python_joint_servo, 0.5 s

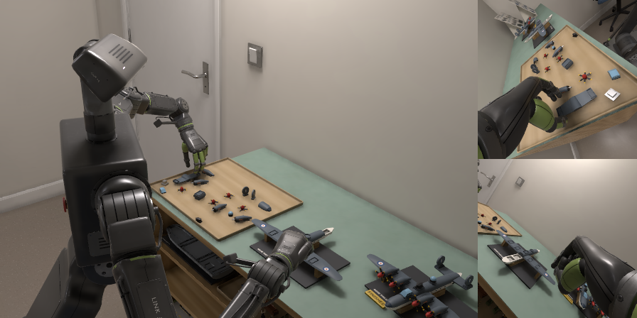R joints 3 51 -19 125 65 -24 -14, 441 -134 159, 45 47 -76, 55 53 65, 0, tips 21 44 80, 18 47 124, 6 44 74, -10 40 66, -22 38 59. L joints 65 76 -93 42 143 -80 -115, 359 601 50, 0 1 -100, -38 92 1, 42, tips 15 -19 124, 24 -75 126, 7 -75 126, -10 -40 66, -21 -39 60. Torso joints 460. Base. Camera -28 -1123 969, 28 85 -45, 95 -31 1
right.servo_j([0.058, 0.899, -0.338, 2.184, 1.134, -0.425, -0.240])
right.gripper.move(0.000)
right.move_thumb(0.021, 0.044, 0.080)
right.move_index(0.018, 0.047, 0.124)
right.move_middle(0.006, 0.044, 0.074)
right.move_ring(-0.010, 0.040, 0.066)
right.move_little(-0.022, 0.038, 0.059)
left.servo_j([1.127, 1.327, -1.623, 0.742, 2.497, -1.393, -2.008])
left.gripper.move(0.042)
left.move_thumb(0.015, -0.019, 0.124)
left.move_index(0.024, -0.075, 0.126)
left.move_middle(0.007, -0.075, 0.126)
left.move_ring(-0.010, -0.040, 0.066)
left.move_little(-0.021, -0.039, 0.060)
torso.move(0.460)
base.move(0.000, 0.000, 0.000)

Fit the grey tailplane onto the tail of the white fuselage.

right.move_index(0.018, 0.048, 0.125)
right.move_middle(0.006, 0.044, 0.075)
left.servo_j([1.121, 1.323, -1.623, 0.740, 2.497, -1.388, -2.009])
left.move_index(0.024, -0.076, 0.126)
left.move_middle(0.007, -0.075, 0.125)
left.move_little(-0.022, -0.039, 0.059)
